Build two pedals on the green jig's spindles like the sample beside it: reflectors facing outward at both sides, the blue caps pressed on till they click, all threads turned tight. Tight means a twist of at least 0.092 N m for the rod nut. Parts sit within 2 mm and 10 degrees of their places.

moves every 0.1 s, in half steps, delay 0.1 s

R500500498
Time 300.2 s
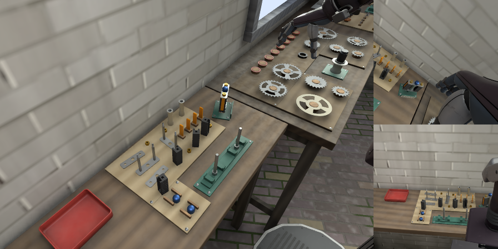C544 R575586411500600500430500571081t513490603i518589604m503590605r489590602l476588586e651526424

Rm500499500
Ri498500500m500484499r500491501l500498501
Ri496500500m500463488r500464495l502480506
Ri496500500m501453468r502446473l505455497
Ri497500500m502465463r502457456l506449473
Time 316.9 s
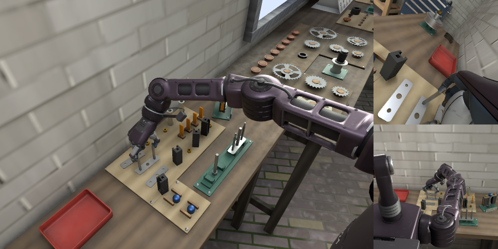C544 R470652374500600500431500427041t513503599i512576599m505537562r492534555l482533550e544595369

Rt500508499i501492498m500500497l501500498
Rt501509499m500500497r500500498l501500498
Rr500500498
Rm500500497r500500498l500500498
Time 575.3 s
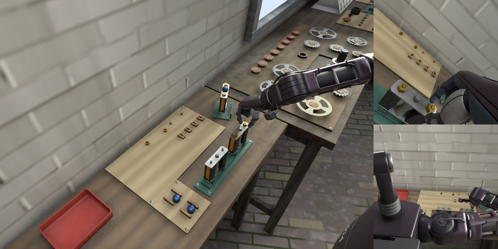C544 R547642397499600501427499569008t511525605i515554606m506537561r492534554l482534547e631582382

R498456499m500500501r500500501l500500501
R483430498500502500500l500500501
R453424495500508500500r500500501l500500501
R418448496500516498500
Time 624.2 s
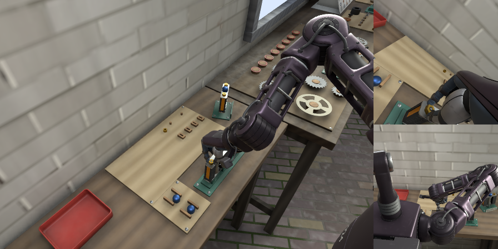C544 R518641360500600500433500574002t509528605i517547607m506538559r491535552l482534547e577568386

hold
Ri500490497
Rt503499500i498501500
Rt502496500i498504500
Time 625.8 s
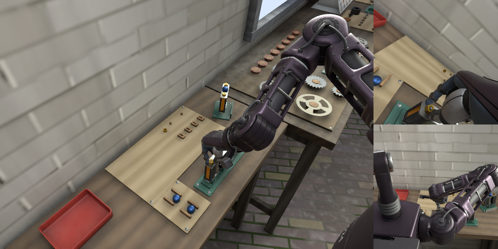C544 R518641360500600500433500574000t506531605i520546607m506538559r491535552l482534547e577568386

Rt508507497
Rt508509497i496491496
Rt508510497
hold
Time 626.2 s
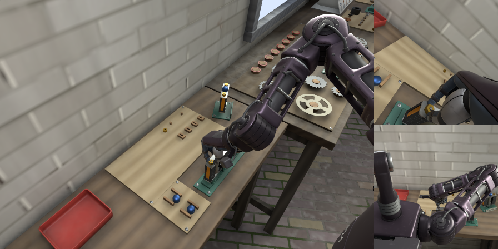C544 R518641360500600500433500574002t509528605i516548606m506538559r491535552l482534547e577568386

Rt506511497
Rt503500500i499500500
Rt502497500i499503500
R499500496t502495500i499504500
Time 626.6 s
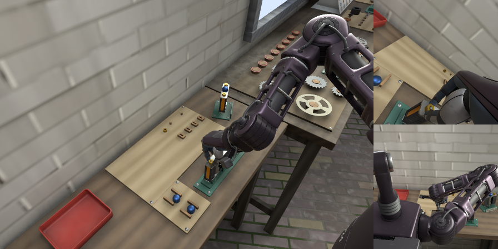C544 R518641360500600500433500574004t513527605i513550607m506538559r491535552l482534547e577568386

Rt499497499i501503499
Rt494499500i505501500
Rt490502500i509498500
Rt490505500i510496500
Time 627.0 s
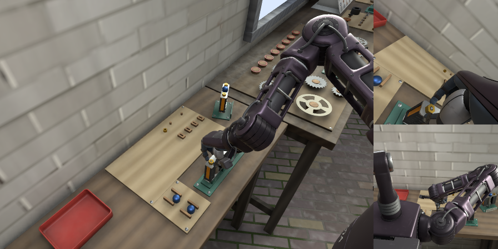C544 R518642360500600500433500574009t510524605i516552606m506538559r491535552l482534547e577568386

Rt494506500i505494500
Rt501508499i499492499
Rt507510498i495489497
Rt509510498i495489497
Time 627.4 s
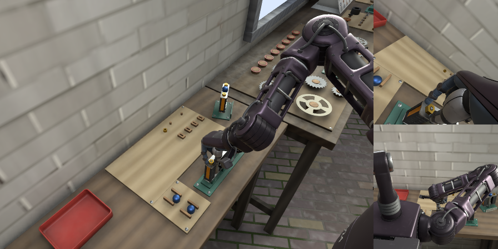C544 R518641360500600500433500574000t504530605i522546606m506538559r491535552l482534547e577568386

Rt509506499i497493498
Ri497493497
Rt509506499i497493497
Rt509508498i496493497
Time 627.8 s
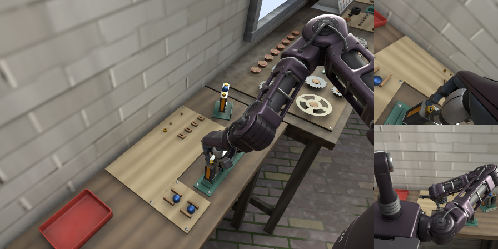C544 R517641360500600500433500574000t506529605i520544606m506538559r491535552l482534547e577568386

Rt509509497i496493497
R501500498t509510497i497493497
Ri498493497
Rt508513496i499493497
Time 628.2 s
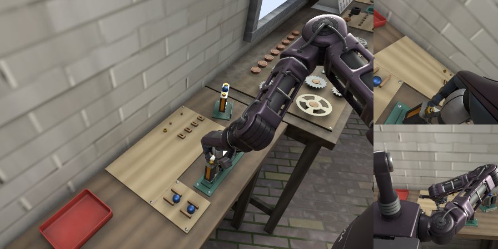C544 R517641360500600500433500574003t509526605i516545606m506538559r491535552l482534547e577568386

hold
Rt504501499i499505500
Rt503498499i499507500
Rt501498500i499507500
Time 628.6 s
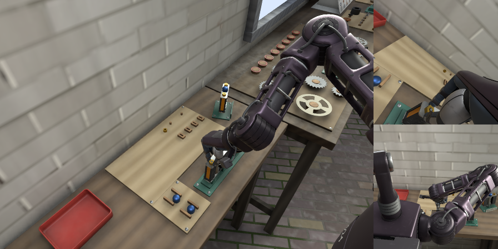C544 R517642360500600500433500574005t513525605i514547606m506538559r491535552l482534547e577568386

Rt496499500i503505500
Rt491501500i507502499
Rt489504500i510499499
Rt493506500i508497499
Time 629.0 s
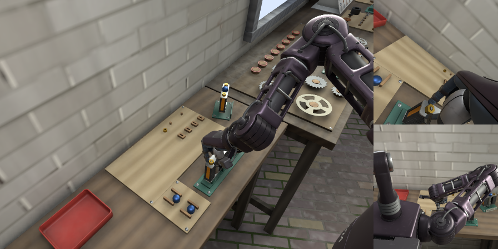C544 R518642360500600500433500574007t506525605i520550607m506538559r491535552l482534547e577568386

Rt499507500i502495499
Rt505510499i497491498
Rt508510498i494489497
Rt509506499i496492498
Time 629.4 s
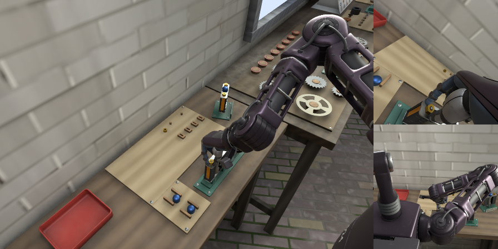C544 R518642360500600500433500574000t504531605i522545606m506538559r491535552l482534547e577568386

Rt509506499
Ri497493497
Rt508507498i496492496
Rt508508497
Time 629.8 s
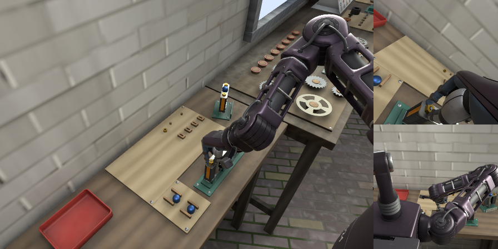C544 R518641360500600500433500574000t507529605i519547607m506538559r491535552l482534547e577568386

Rt508509497i496491496
Rt508510497
hold
Ri500490497
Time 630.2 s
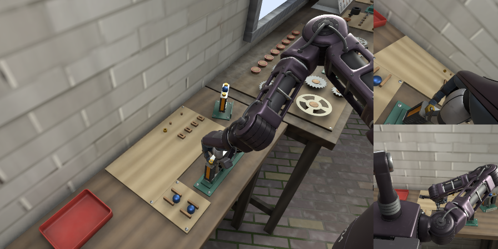C544 R518642360500600500433500574003t511528605i514548606m506538559r491535552l482534547e577568386

Rt502500499i499501500
Rt502497499i499504500
Rt502496500i500504500
Rt499497500i502503500
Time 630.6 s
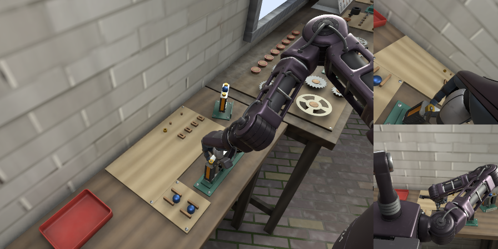C544 R518642360500600500433500574007t514525605i513551606m506538559r491535552l482534547e577568386

Rt493499500i506501500
Rt489503500i509497500
Rt489505500i509495500
Rt496506500i505494500
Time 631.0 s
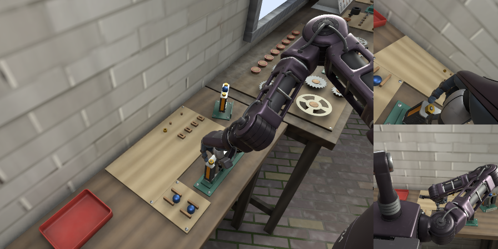C544 R518642360500600500433500574007t506525605i520551606m506538559r491535552l482534547e577568386

Rt503508499i499492498
Rt508510499i495489497
Rt510507499i495491497
Ri496493498
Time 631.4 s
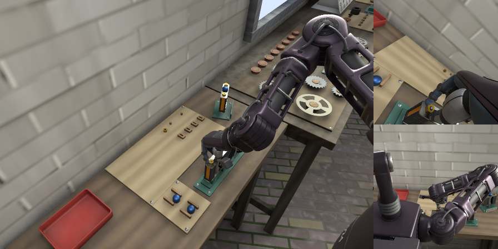C544 R518642360500600500433500574000t505531605i522545606m506538559r491535552l482534547e577568386

hold
Rt508507498i496492497
Rt508508498
Rt508508497i496491496
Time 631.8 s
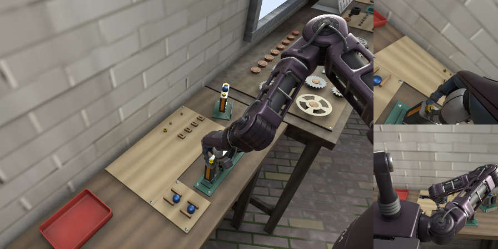C544 R518641360500600500433500574000t507529605i519546607m506538559r491535552l482534547e577568386

Rt509509497i497491496
Rt509510497
Ri499490497
Rt505500500i498501500
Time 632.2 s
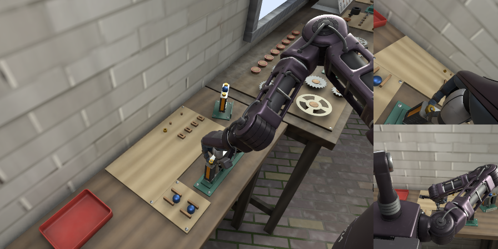C544 R517642360500600500432500574002t509528605i515548606m506538559r491535552l482534547e577568386

Rt505498500i498503500
Rt505496500i499505500
Rt501497500
Rt495498500i504501500
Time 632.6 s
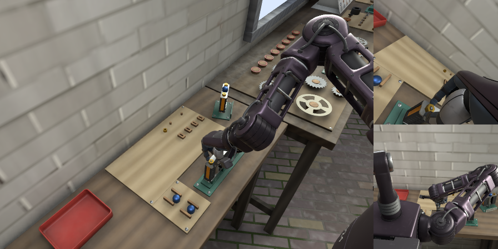C544 R518642360500600500433500574008t514524605i513553607m506538559r491535552l482534547e577568386

Rt490501500i508498500
Rt489504500i510495500
Rt494506499i507494499
Rt501508499i501493498
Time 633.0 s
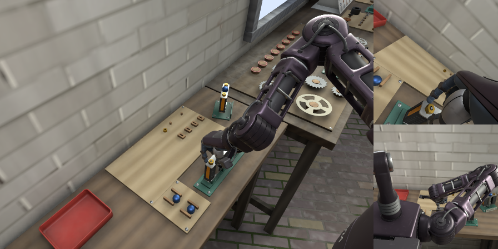C544 R518642360500600500433500574004t503527605i523549607m506538559r491535552l482534547e577568386

Rt507510499i496490497
Rt508510499i494489497
Rt509507499i496492498
Ri496492498
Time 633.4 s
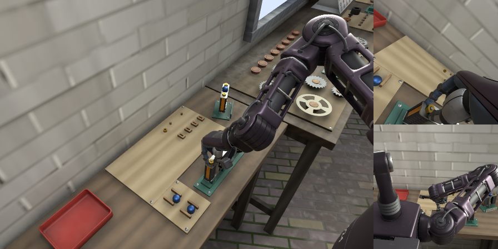C544 R518641360500600500433500574000t506530605i521546607m506538559r491535552l482534547e577568386

Ri497492497
hold
Rt507508498i497491497
Rt508509497i497492496
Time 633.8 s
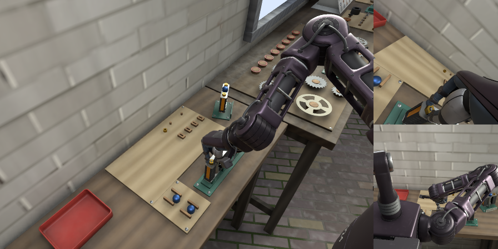C544 R517641360500600500433500574001t507528605i519545606m506538559r491535552l482534547e577568386

hold
Ri498493496
hold
Rt503499500i499503500
Rt502496500i501505500
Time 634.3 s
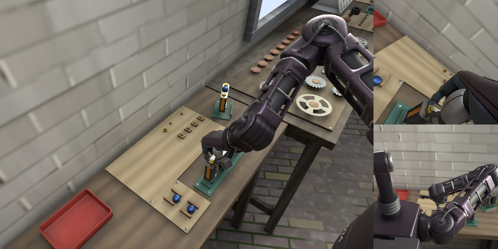C544 R517642360500600500433500574002t508528605i516547606m506538559r491535552l482534547e577568386

Rt501496500i501505500
Rt498498500i503502500
Rt495501500i505499500
Rt493503500i506497500
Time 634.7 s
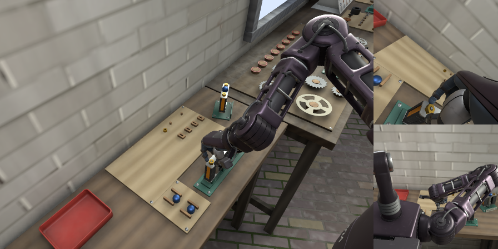C544 R518642360500600500433500574008t509524605i518552606m506538559r491535552l482534547e577568386

Rt494504500i505496500
Rt499506500i501495499
Rt505508499i497491498
Rt509510499i495489497
